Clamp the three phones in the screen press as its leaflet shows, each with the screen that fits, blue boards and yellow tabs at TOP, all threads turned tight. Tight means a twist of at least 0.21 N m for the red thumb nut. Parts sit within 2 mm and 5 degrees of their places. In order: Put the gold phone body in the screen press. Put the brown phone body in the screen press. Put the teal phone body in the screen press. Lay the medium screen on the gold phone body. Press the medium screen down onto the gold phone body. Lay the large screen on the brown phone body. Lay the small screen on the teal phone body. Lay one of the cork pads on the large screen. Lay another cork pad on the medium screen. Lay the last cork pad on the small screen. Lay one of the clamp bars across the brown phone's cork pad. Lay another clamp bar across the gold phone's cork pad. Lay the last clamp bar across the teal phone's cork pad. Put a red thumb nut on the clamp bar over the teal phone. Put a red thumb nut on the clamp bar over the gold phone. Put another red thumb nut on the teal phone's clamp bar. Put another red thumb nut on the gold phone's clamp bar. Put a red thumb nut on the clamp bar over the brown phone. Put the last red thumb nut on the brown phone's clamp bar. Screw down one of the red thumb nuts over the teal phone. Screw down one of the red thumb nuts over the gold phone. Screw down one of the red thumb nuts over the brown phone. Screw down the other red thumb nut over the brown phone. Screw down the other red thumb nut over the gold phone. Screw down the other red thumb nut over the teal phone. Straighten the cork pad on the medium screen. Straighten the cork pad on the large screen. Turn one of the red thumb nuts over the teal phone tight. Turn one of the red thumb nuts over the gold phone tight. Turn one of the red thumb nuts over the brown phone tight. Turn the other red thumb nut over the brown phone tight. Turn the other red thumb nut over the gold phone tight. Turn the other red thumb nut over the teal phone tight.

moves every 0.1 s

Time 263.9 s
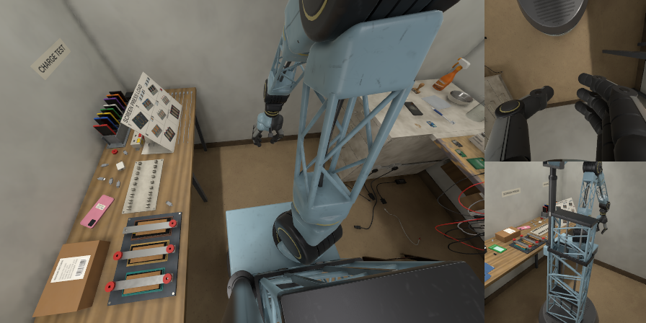C558 R532662381500600500401500512043t500466676i530532678m500532678r470532678e530505305

R500500501 B521500501
B532500501
B542500501
B550500501
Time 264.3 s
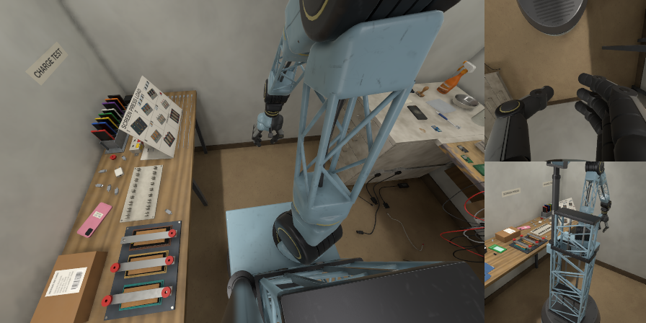C558 R532662382500600500401500513043t500466676i530532678m500532678r470532678e531505305

B557500501
B562500500
B565500500
B566500501
